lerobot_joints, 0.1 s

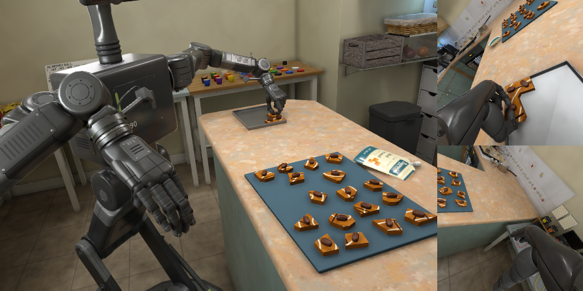R joints 66 64 -40 130 -113 97 -127, 399 -266 1133, 0 0 -100, 100 0 0, 96, tips 15 -12 123, 21 106 124, 4 106 125, -13 107 122, -28 104 102. L joints 91 119 -112 68 138 -65 -91, 120 705 930, 0 0 -100, -92 39 0, 3, tips 18 -33 107, 18 -57 108, 7 -45 63, -10 -43 56, -22 -42 51. Torso joints 354. Base. Camera 773 -568 1458, -56 72 -42, 81 57 -10
{"right_j1.pos": 66.0, "right_j2.pos": 64.2, "right_j3.pos": -40.5, "right_j4.pos": 129.7, "right_j5.pos": -113.1, "right_j6.pos": 97.4, "right_j7.pos": -126.9, "right_grip.pos": 100, "right_thumb_x.pos": 14.9, "right_thumb_y.pos": -12.0, "right_thumb_z.pos": 123.1, "right_index_x.pos": 21.1, "right_index_y.pos": 105.6, "right_index_z.pos": 124.2, "right_middle_x.pos": 3.9, "right_middle_y.pos": 106.3, "right_middle_z.pos": 125.3, "right_ring_x.pos": -12.5, "right_ring_y.pos": 106.7, "right_ring_z.pos": 121.6, "right_little_x.pos": -28.2, "right_little_y.pos": 104.3, "right_little_z.pos": 102.2, "left_j1.pos": 90.8, "left_j2.pos": 118.5, "left_j3.pos": -111.9, "left_j4.pos": 67.5, "left_j5.pos": 138.4, "left_j6.pos": -65.3, "left_j7.pos": -91.1, "left_grip.pos": 3, "left_thumb_x.pos": 17.5, "left_thumb_y.pos": -33.2, "left_thumb_z.pos": 106.6, "left_index_x.pos": 18.3, "left_index_y.pos": -57.5, "left_index_z.pos": 108.4, "left_middle_x.pos": 6.6, "left_middle_y.pos": -44.7, "left_middle_z.pos": 63.0, "left_ring_x.pos": -9.8, "left_ring_y.pos": -43.1, "left_ring_z.pos": 55.7, "left_little_x.pos": -21.7, "left_little_y.pos": -41.5, "left_little_z.pos": 51.0, "t1.pos": 353.9, "forward.pos": 0.0, "left.pos": 0.0, "turn_left.pos": 0.0}

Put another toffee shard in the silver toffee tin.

{"right_j1.pos": 66.0, "right_j2.pos": 64.2, "right_j3.pos": -40.5, "right_j4.pos": 129.7, "right_j5.pos": -113.1, "right_j6.pos": 97.4, "right_j7.pos": -126.9, "right_grip.pos": 100, "right_thumb_x.pos": 14.9, "right_thumb_y.pos": -12.0, "right_thumb_z.pos": 123.1, "right_index_x.pos": 21.1, "right_index_y.pos": 105.6, "right_index_z.pos": 124.3, "right_middle_x.pos": 3.9, "right_middle_y.pos": 106.3, "right_middle_z.pos": 125.3, "right_ring_x.pos": -12.6, "right_ring_y.pos": 106.7, "right_ring_z.pos": 121.6, "right_little_x.pos": -28.2, "right_little_y.pos": 104.3, "right_little_z.pos": 102.2, "left_j1.pos": 91.4, "left_j2.pos": 118.2, "left_j3.pos": -112.9, "left_j4.pos": 67.4, "left_j5.pos": 138.6, "left_j6.pos": -64.6, "left_j7.pos": -91.3, "left_grip.pos": 0, "left_thumb_x.pos": 17.8, "left_thumb_y.pos": -40.1, "left_thumb_z.pos": 103.0, "left_index_x.pos": 19.7, "left_index_y.pos": -48.7, "left_index_z.pos": 103.6, "left_middle_x.pos": 6.6, "left_middle_y.pos": -44.7, "left_middle_z.pos": 63.0, "left_ring_x.pos": -10.0, "left_ring_y.pos": -43.4, "left_ring_z.pos": 55.5, "left_little_x.pos": -21.4, "left_little_y.pos": -41.5, "left_little_z.pos": 51.0, "t1.pos": 353.9, "forward.pos": 0.1, "left.pos": 0.0, "turn_left.pos": 0.0}
